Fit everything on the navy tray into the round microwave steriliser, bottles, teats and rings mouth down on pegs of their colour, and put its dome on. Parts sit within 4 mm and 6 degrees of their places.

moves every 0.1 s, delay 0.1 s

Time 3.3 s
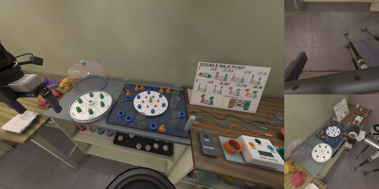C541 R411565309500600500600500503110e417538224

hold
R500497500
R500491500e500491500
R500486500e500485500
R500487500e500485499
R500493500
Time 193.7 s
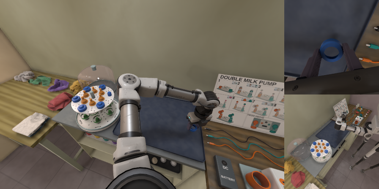C541 R567632336501600500600499508045e477559336

R478476498500518501500
R479477499500518500500
R479477499500518500500e477488491
R479477499500517500500
R479477498500517500500
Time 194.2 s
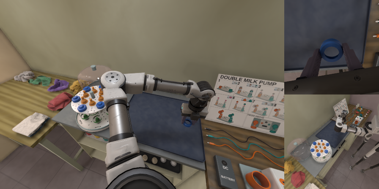C541 R557621335501600501597499477045e465554331

R479478498500518501500
R479478499500518501500
R479478499500518500500
R478479499499518500500
R478480499499518500500
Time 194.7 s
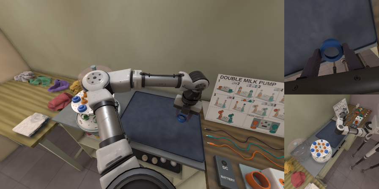C541 R544607335501600500582500443045e453552325

R479480499500518500500e482496488
R480480499500517501500
R480482498500516501500
R482485499500515500500
R486491500500512500500
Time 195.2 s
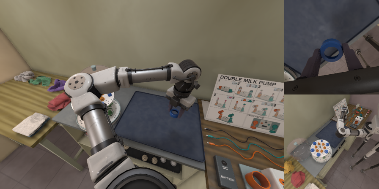C541 R534598334500600500563500422045e444552319

R491496500500508500500
hold
hold
R500500500
hold
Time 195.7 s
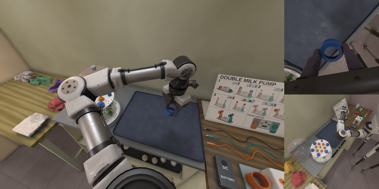C541 R531596334501600500555500416045e442553318

hold
B501502500
B503507500
B506512500
B510516500
B512520500
B514524500
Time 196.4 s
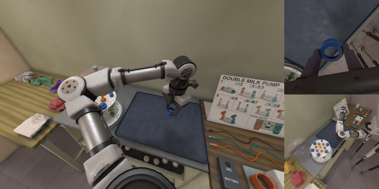C541 R531596334500600501555500416045e441553319

B517528500
B519531500
B520534500
B522537500
B523540501
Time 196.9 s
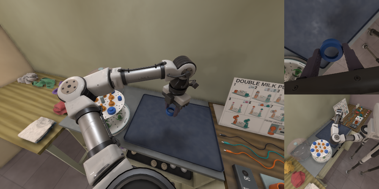C541 R530596334500600500555500416045e440553319

B524541501
B525542500
B525543500
B525544500
B525543500
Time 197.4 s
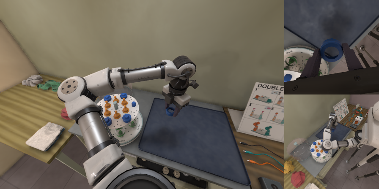C541 R530596334500600500555500416045e440553320

B525542500
B524541501
B523539501
B522537500
B521534500
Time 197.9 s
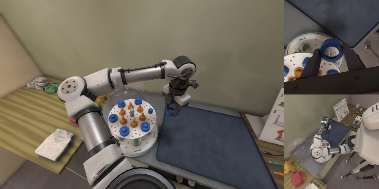C541 R531596334501600500555500416045e441553319

B519531500
B516528500
B514524500
B511520500
B509516500
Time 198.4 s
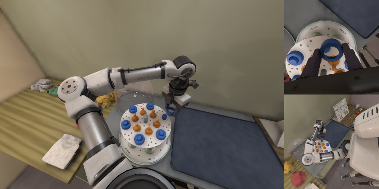C541 R531596334501600500555500416045e442553319

B507511500
B504506500
hold
hold
hold
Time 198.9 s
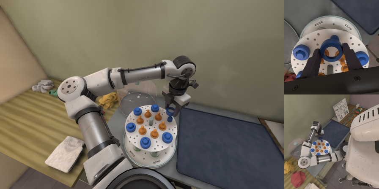C541 R531596334501600500555500416045e442553318

hold
R501505497
R503511495
R502518496
R500522499
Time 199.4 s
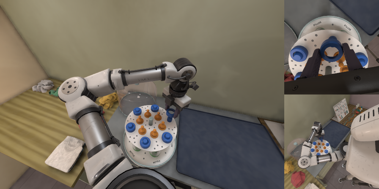C541 R531601332501600500555500416045e442555319

R500522500
R500519500
R500514500
R500510500500500500510e500502500
R500505500500500500509
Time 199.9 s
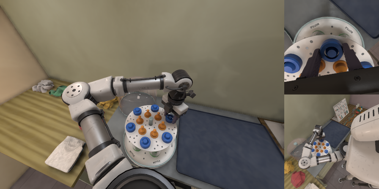C541 R531610332501600500555500416045e442560320

hold
R500500500
hold
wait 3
R500492500
R499482502
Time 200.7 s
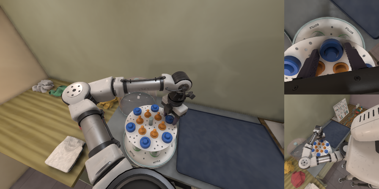C541 R531609332500600500555500416054e442559319

R493473510
R486469520
R478472532e492491491
R473479541500500500504e490492490
R470485545e491484487
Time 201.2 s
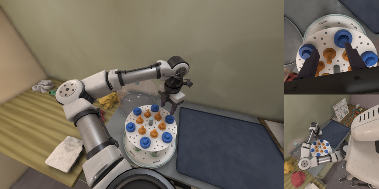C541 R524596343501600500555500416054e438555316

R469487545e494484489
R469488546e498494496
R469490546e501500501
R469493546e503501503
R469494547e506501506
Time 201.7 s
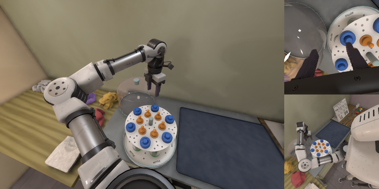C541 R505588370501600500555500416058e438551313

R470495547e509501508
R470497546e512501510
R471499545e514502511
R473501541e515502512
R480505530
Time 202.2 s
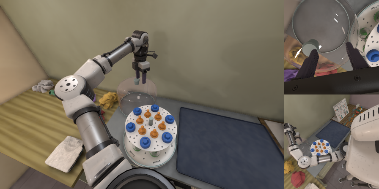C541 R490587393501600500555499416058e444552319

R488507519
R495506509
hold
hold
hold
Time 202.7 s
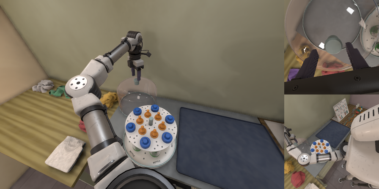C541 R486589400501600500555500416058e446553321

R501504499
R502509498
R502516498
R501521499
R500519500
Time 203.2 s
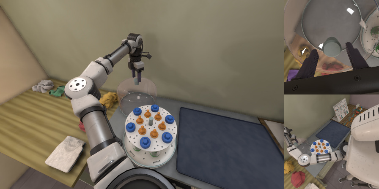C541 R486594399500600501555500416058e444557321

R500513500e498504500
R500507500e498500498
hold
hold
R500500500500500500460
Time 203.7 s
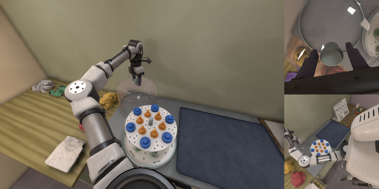C541 R486599399500600501555500416058e444558321

R500500500500500500460
R500500500500500500460
hold
hold
R500500500500500500460
R500500500500500500490
R500500500500500500490
R500500500500500500490
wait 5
R500492500
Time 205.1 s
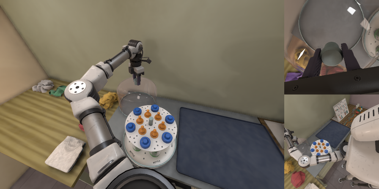C541 R486599399500600501555500416040e444558321

R500482500
R501468499
R500457500
R500449500e514473501
R500447499e517470501
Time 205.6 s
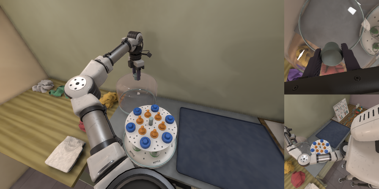C541 R486584399501600500555500416040e448549321

R501446497e517472499
R502447493e517474499
R503449487e513473495
R506452480e507474490
R508458471e498473483
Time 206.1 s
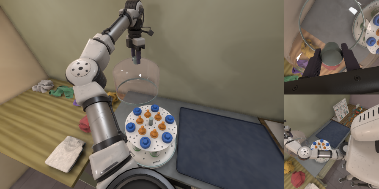C541 R488555394500600501555500416040e455534318

R510467463e490474477
R512479456e482481474
R513489451e476488473
R514495449e476492474
R514495448e479493475
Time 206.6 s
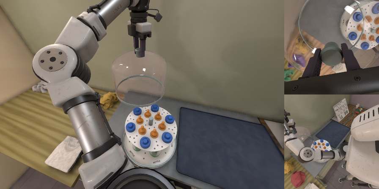C541 R494543372500600501555501416040e446525305

R514495448e482493476
R515495448e485493477
R515495448e487494479
R514495449
R513498452
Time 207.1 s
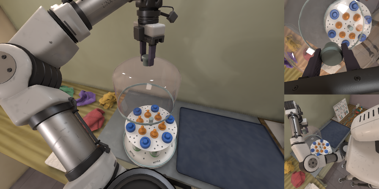C541 R502540344500600501555501416040e437522292

R512503457e490509497
R509507469e492513504
R505510482
R502507492
hold
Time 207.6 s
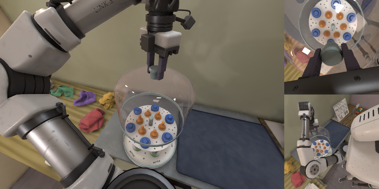C541 R507543327500600501555501416040e434525291

hold
hold
R500506499
R500514497
R499526498
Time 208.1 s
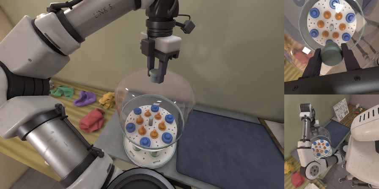C541 R507546326500600501555501416040e432527291

R500536500e489515500
R500542500e488516500
R500544500e489518502
R500544500e490519503
R500544500e491519502
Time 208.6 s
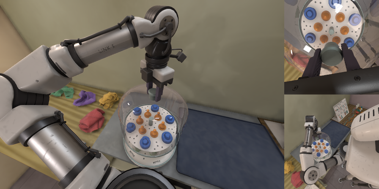C541 R507569326500600501555501416040e426536292

R500542499e492518502
R500539499e493516502
R500529500
R500518500
R500508500
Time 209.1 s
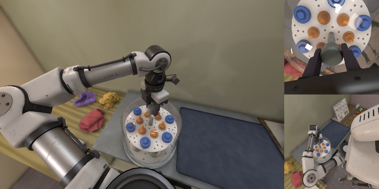C541 R507587326500600501555500416040e423544293

hold
hold
R500499500
R500500500
R500503500
R500506500
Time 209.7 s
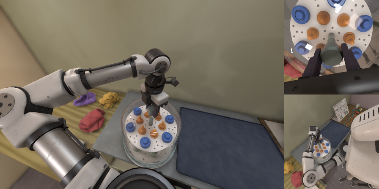C541 R507589326500600501555500416040e423545293

R500508500
R500509500
R500508500
R500506500
hold
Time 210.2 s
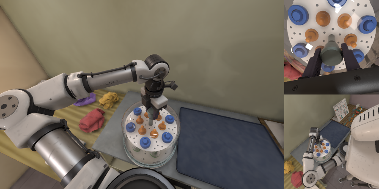C541 R506593326500600501555500416040e423547294

hold
hold
R500500500
R500501500
hold
hold
R500499500
hold
hold
hold
R500500500500500500514
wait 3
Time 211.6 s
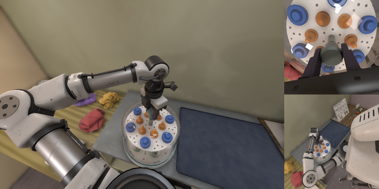C541 R506593326500600501555500416054e423547294

hold
hold
R500498500
R500491500
R500480500
R500467499
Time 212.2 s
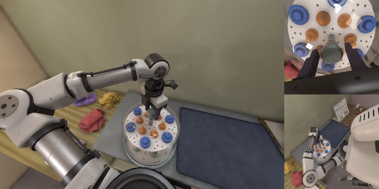C541 R507589326500600501555500416054e423546294

R500458498e506481496
R500454497e507478494
R499459495e506481494
R499471493
R499484493
